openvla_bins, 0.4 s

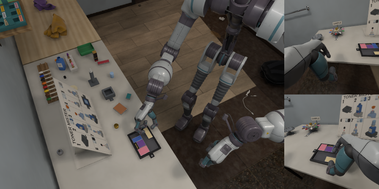R 33 205 1250, 25 91 34, -88 36 -32, 21, tips 24 29 133, 25 87 135, 9 54 93. L 301 297 1075, -29 41 86, 59 -64 50, 26, tips 24 -26 133, 25 -90 135, 9 -54 93. Base. Camera 1166, 1 -59 -81

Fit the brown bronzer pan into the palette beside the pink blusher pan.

131 128 127 130 105 89 55 128 128 128 128 128 128 128 128 128 128 128 128 128 128 128 57 128 128 128 128 128 128 128 128 128 128 128 128
